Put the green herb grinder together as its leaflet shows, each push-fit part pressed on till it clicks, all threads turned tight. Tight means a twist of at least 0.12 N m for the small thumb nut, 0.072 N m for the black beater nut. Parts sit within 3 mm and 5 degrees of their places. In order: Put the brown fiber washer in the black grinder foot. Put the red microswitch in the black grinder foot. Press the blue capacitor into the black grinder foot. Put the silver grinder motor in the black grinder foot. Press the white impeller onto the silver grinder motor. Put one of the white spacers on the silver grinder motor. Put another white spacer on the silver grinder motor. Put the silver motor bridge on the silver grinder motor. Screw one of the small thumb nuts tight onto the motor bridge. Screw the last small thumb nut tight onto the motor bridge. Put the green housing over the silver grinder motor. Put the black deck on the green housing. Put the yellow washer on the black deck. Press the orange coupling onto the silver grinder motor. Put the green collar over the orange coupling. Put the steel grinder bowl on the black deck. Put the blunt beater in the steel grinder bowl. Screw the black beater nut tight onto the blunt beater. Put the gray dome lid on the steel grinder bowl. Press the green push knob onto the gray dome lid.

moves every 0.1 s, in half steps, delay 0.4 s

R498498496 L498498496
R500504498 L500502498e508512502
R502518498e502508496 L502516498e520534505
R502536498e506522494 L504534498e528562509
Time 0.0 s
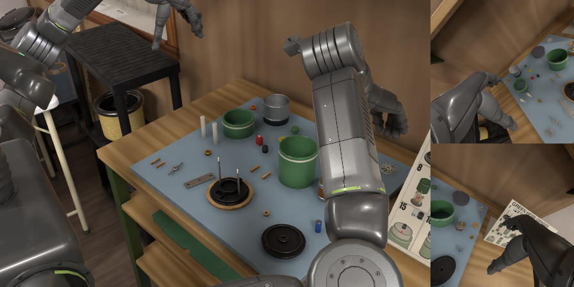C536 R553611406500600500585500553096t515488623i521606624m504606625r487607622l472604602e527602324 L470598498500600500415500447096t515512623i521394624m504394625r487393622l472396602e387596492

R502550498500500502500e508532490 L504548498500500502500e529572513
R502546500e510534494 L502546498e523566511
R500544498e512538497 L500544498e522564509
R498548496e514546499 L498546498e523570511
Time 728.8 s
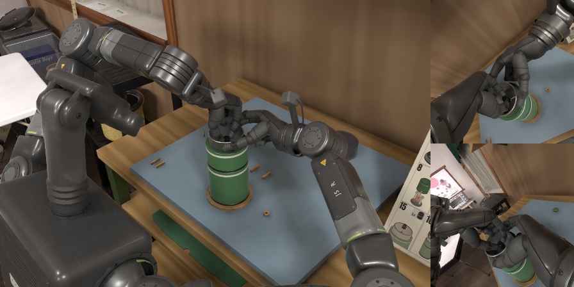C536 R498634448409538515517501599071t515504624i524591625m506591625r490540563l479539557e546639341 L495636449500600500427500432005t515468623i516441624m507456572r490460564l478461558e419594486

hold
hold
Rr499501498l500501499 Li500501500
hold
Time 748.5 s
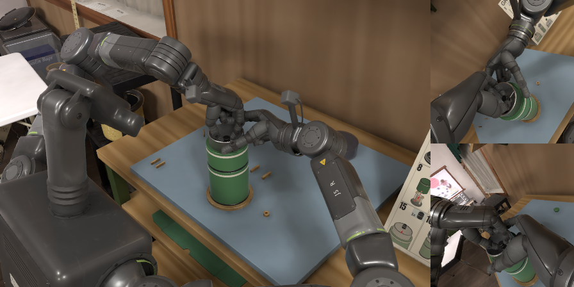C536 R498634448409538515516501599096t515490623i524604625m506604625r490541566l478539559e546639342 L495635449499600499405499469005t519468624i516439624m507456567r491459559l478460554e415603495

R522486495 Lt498502501i499497501m500499503r499499503l500500502
Lt498501500r499500502
Lt499501500m500500502r500500502l500500502
hold
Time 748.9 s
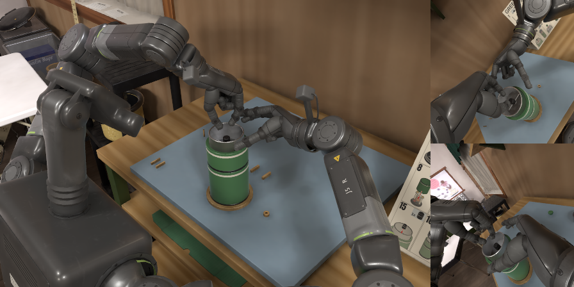C536 R507630446409538515517501599096t515490623i524604625m506604625r490541566l478539559e546639341 L495626449499600499405499469006t517468624i516439625m507456569r491459562l478460555e415599492

R498498500 L496498500m499500502r500500502l500500501
Lr500501501
Lm500501501
Lm500501501l501501501
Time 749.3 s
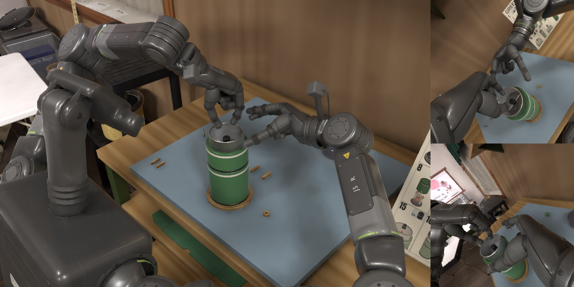C536 R509629446409538515517501599096t515490623i524604625m506604625r490541566l478539559e546639341 L495626449499600499405499469009t515470624i515436626m506456573r490459565l478460558e415599492

Rt500501500i500499500m500499500
R508502506498502494500t500498500i500502500m500502500 L496492506500508500500
R523508517493508488500 L491480516500520498500
R542514532489512479500 L484480537500530498500
R558520543485516473500e496462534 L473488563500536500500e456538538
R568524549483516469500e494456542 L466504584500536500500
R574524552482518467500 L461512600500534498500
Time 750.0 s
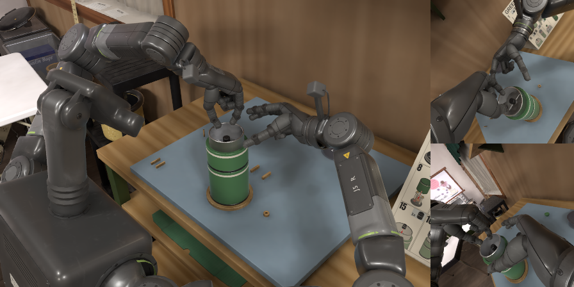C536 R509629446409539515517501599096t515490623i524604625m506604625r490541566l478539559e546638341 L495626449499600500404499471009t515470624i515436626m506457574r490460566l479461559e415600493

R576524552482518467500 L459522606500532500500
R577524554484518467500 L457526608500532500500
R577524554484518467500 L457528604500530500500e447556525
R577526554484518467500 L459530604502528500500e451544518
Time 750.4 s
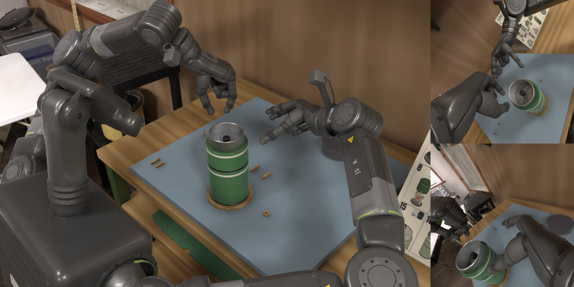C536 R523635455420557519528507596096t515488623i524604625m506606625r490541566l478539559e545630350 L490624463500600500400500497009t515470624i515436626m506457574r490460566l479461559e404610502

R576524552484518467500 L459528604502528500500
R574528550484518467500 L459530604502528500500
R568526547484518467500 L463524592500528500500
R564526547484518467500 L470518579500524500500
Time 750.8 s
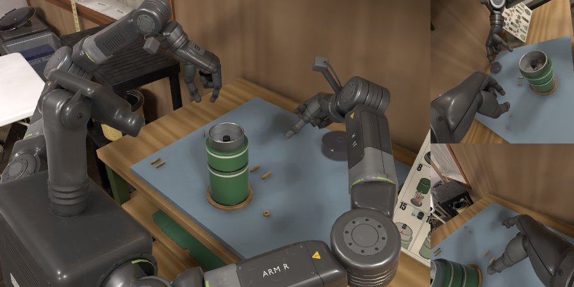C536 R538641465435574520540511591096t515488623i524604625m506606625r490541566l478539559e543625359 L483629482500600499401500516009t515470624i515436626m506457574r490460566l479461559e395620507

R558528543484518467500 L477512559502520500500
R550530536484518467500 L484506539502514500500
R541530530484518465500 L491502520502508500500
R533530526484518467500
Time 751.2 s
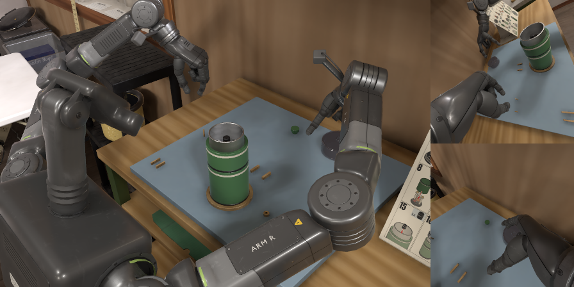C536 R555647477459590516555510583096t515488623i524604625m506606625r490541566l478539559e535620378 L474636505500600499407501536009t515470624i515436626m506457574r490460566l479461559e388629509

R521530519484516467500
R513530513483516469500
R504530504489512477500
R500530500494506490500
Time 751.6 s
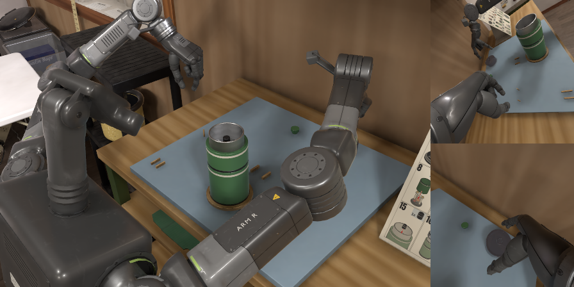C536 R565653484479597510565507575096t515488623i524604625m506606625r490541566l478539559e529620389 L471637513500600499410501544009t515470624i515436626m506457574r490460566l479461559e388630510

R500522496
R500512496500500500500
hold
hold
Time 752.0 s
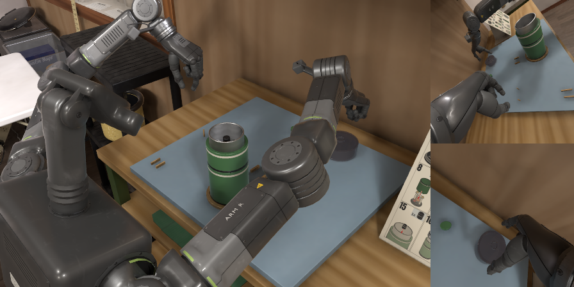C536 R569660487500600500574500567096t515488623i524604625m506606625r490541566l478539559e524620396 L471638513500600500410500544009t515470624i515436626m506457574r490460566l479461559e388630510

hold
hold
hold
hold
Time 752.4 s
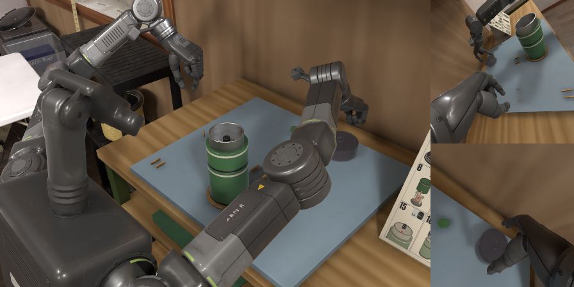C536 R570663487500600500574500567096t515488623i524604625m506606625r490541566l478539559e525621396 L471637513500600500410500544009t515470624i515436626m506457574r490460566l479461559e388630510

hold
R498496494 L500496496
R500496494 L502496494
hold
hold
R498500496
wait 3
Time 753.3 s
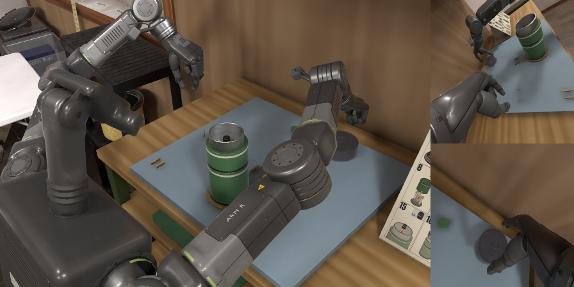C536 R570662487500600500574500567096t515488623i524604625m506606625r490541566l478539559e525621396 L472637512500600500410500544009t515470624i515436626m506457574r490460566l479461559e388630510

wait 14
R500512496
R500526494
R500538494
R500536494
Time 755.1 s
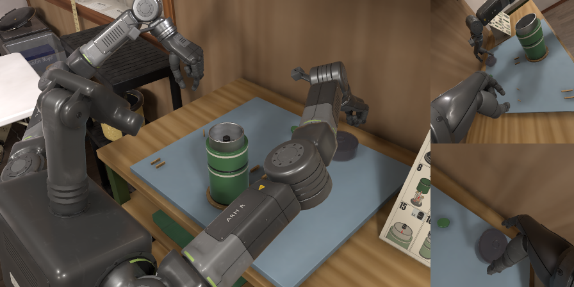C536 R570663486500600500574500567096t515488623i524604625m506606625r490541566l478539559e525621395 L472637513500600500410500544009t515470624i515436626m506457574r490460566l479461559e388630510

R498530496
R498520496
hold
R500502496
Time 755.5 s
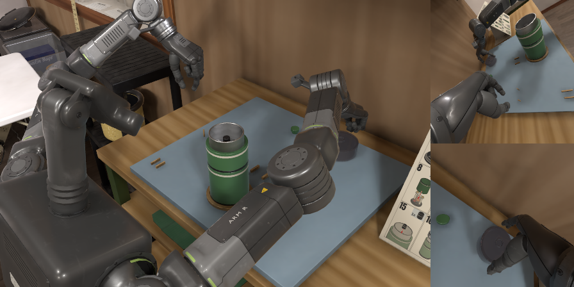C536 R570669486500600500574500567096t515488623i524604625m506606625r490541566l478539559e526622394 L472637513500600500410500544009t515470624i515436626m506457574r490460566l479461559e388630510

hold
hold
Ri499501499
hold
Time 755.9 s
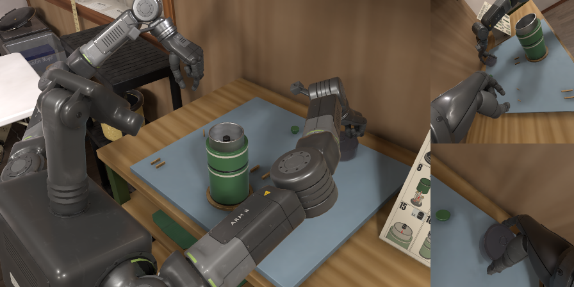C536 R570672486500600500574500567096t515488623i524605625m506606625r490541566l478539559e527624394 L472637513500600500410500544009t515470624i515436626m506457574r490460566l479461559e388630510

Ri499502499
Ri500503499
hold
hold
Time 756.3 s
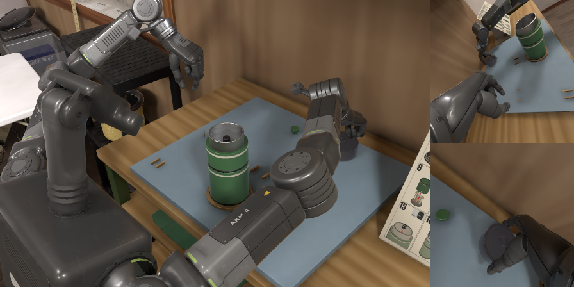C536 R570673486500600500574500567096t515488623i523604625m506606625r490541566l478539559e527624394 L472637513500600500410500544009t515470624i515436626m506457574r490460566l479461559e388630510

Rt500503501i500499500
Rt500510501i500495501m500495500
Rt500508501i501494501
Rt500503501i501501500m500495500
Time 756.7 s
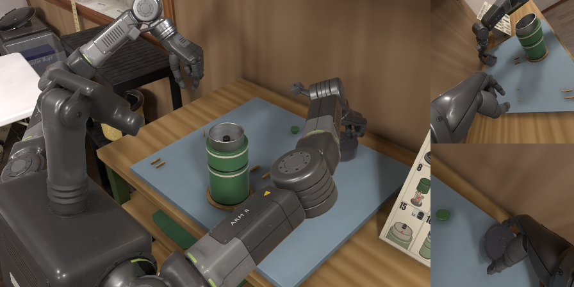C536 R570673486500600500574500567096t515488623i523606624m506606625r490541566l478539559e527624394 L472637513500600500410500544009t515470624i515436626m506457574r490460566l479461559e388630510

Rm500495500
Rt500502501m500495500
Rm500495500
Rt500504501i500499500m500499500
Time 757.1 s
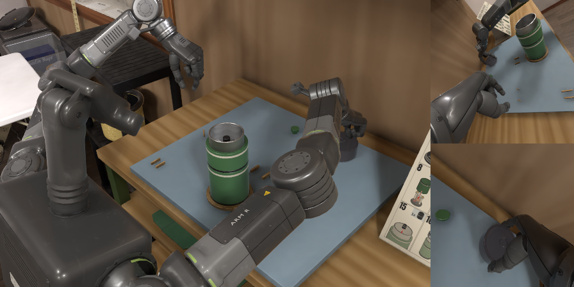C536 R570673486500600500574500567096t515490623i524602626m506601625r490541566l478539559e527624394 L472637512500600500410500544009t515470624i515436626m506457574r490460566l479461559e388630510

Rt500513503i499495502m500496501r500500499l501500499
Rt500522503i499491502m500492500r500500497l501500497
Rt500526504i499490503m500489500
Rt500523503m500487500r500500497l501500497
Ri499490502m500486499r500500497
Rl500500498
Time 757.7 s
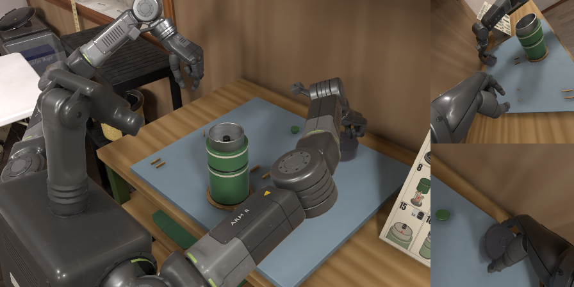C536 R570672486500600500574500567093t515492624i524602625m506598626r490541565l479539559e527624394 L472637512500600500410500544009t515470624i515436626m506457574r490460566l479461559e388630510

Rr500500497l500500498
hold
R498492496m500485500r500501497l500501498
R496472496
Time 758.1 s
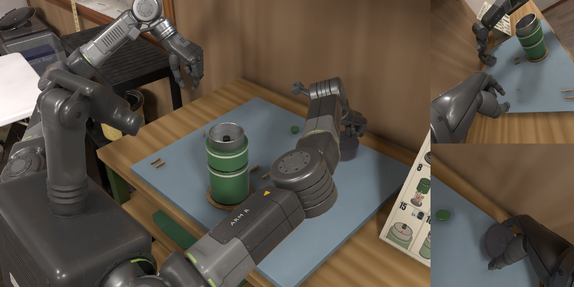C536 R570672486500600500574500567090t515495625i524601626m506599625r490540561l479539555e527624394 L472637513500600500410500544009t515470624i515436626m506457574r490460566l479461559e388630510

R490446494500496500500e490474502
R473424485500494500500i500492502r499501499l500501499
R451412474502492500500
R436410463502492500500
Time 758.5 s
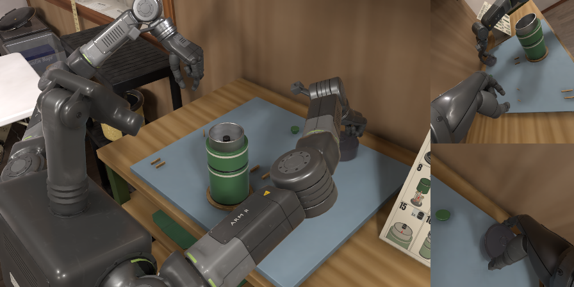C536 R570672486500600499574501567089t515495625i524600626m506599625r491541558l479540553e527624394 L472637513500600500410500544009t515470624i515436626m506457574r490460566l479461559e388630510

R426414456500494500500t499521502i499491502r500501499l500501499
R418422456498494500500
R414424454500494500500
R412428454500494502500e486444453
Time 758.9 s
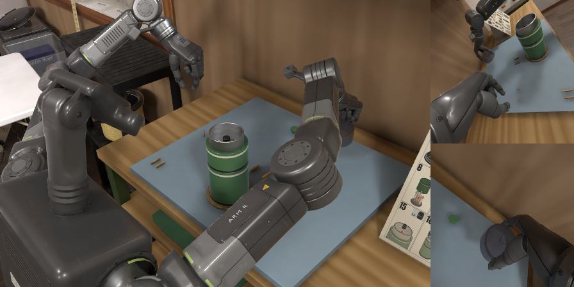C536 R563657483500600500571500570090t515495625i524601626m506599625r490542557l478541552e527616390 L472637513500600500410500544009t515470624i515436626m506457574r490460566l479461559e388630510

R408430451500494502500
R406434451498494502500
R406438449500494500500
R406442449500494500500
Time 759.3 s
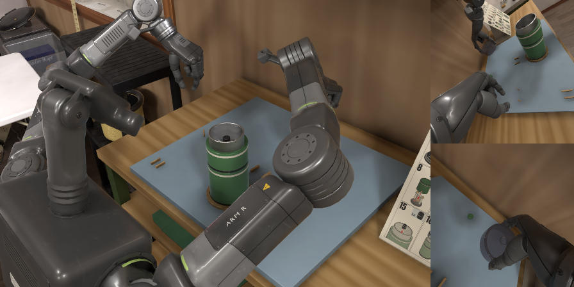C536 R545640473501600500568499573089t515495625i524601626m506598625r490543556l478542551e526600375 L472637513500600500410500544009t515470624i515436626m506457574r490460566l479461559e388630510

R404444449500494502500
R402448449498494502500e471462469
R400454447498492502500e469464468
R404466449500492500500e483480477
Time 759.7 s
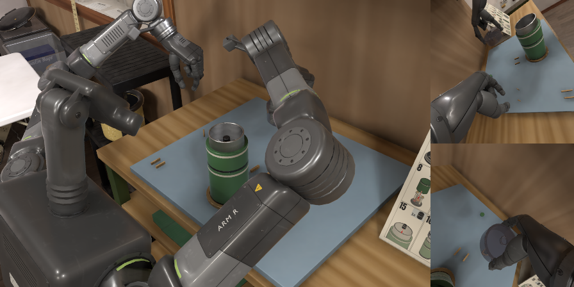C536 R526627464501600500565499576089t514495625i524601626m506598625r490543556l478542551e522591366 L472637513500600500410500544009t515470624i515436626m506457574r490460566l479461559e388630510

R414480452500492500500e497494486
R434502463500492502500
R453518474500492502500
R475530485
